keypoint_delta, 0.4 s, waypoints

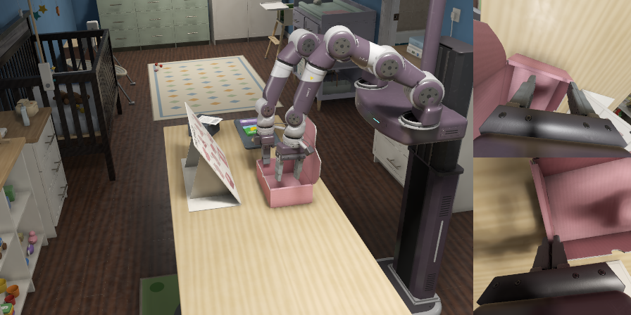R 82 890 1662, 0 100 -1, 17 -1 -99, 9. L 146 837 1439, -13 99 -7, -92 -14 -36, 63. Base. Camera 961, -2 47 89, 100 4 0

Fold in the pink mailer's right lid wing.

R500507500501500495498501512 L508486411573513568481488529 B500500500
